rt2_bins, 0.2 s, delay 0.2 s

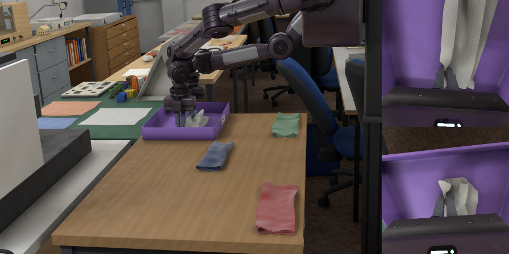R 625 -102 20, 3 0 -100, -98 -20 -3, 5. L 590 71 21, 3 0 -100, -98 -20 -3, 7. Base. Camera -272 1841 618, 40 -87 -29, -91 -40 -7

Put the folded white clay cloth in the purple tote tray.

0 130 129 127 128 130 128 216 130 128 127 128 131 128 214 128 128 128
